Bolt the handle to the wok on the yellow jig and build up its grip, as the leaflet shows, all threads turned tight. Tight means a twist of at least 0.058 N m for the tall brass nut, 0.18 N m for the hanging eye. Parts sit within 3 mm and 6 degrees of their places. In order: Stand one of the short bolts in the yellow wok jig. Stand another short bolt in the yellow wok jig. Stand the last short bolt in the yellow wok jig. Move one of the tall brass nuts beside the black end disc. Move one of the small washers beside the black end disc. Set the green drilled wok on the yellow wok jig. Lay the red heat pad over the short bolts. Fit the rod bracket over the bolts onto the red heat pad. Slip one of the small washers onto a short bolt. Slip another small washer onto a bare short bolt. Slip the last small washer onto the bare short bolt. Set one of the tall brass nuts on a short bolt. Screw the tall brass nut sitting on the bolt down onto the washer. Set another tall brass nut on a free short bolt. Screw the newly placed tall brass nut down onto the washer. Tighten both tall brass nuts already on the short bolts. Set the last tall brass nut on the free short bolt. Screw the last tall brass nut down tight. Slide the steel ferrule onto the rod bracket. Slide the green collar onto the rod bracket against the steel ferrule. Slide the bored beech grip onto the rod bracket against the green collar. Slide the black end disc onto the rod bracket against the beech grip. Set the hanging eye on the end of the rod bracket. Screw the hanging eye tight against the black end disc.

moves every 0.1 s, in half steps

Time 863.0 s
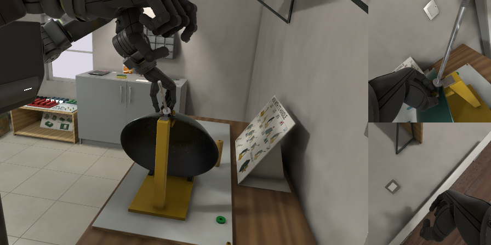C519 R497510343563577490576436489011t514523591i514556592m505536562r492534555l483533550e398526309 L487559441500600500400500494009t513474605i517444605m504461601r490460602l477458592e444484506

L499470503i500495500e489484502
L498438501i500495500e478474507
L498406501i500496499m500501500e469464511
L496382501e463462513
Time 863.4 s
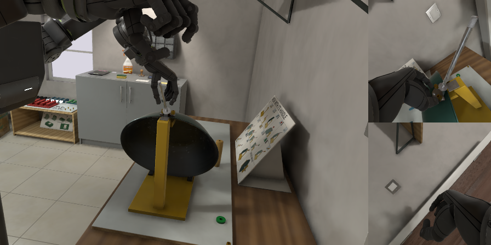C519 R497510343563577490576436489011t514523591i514556592m505536562r492534555l483533550e398526309 L487551440500600500400500494012t513474605i517439605m504461601r490460602l477458592e441481508

L497368502e462462511
L497366502e460462505
L497370502e453452495
L497386502e459456489
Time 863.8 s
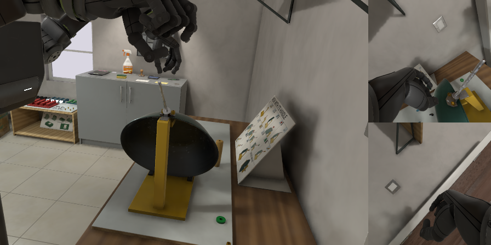C519 R497510343563577490576436489011t514523591i514556592m505536562r492534555l483533550e398526309 L487529441500600500400500494012t513474605i517438604m504462601r490460602l477458592e434474509

L497410502e470468491
L498442501e486484493
L498470501
hold
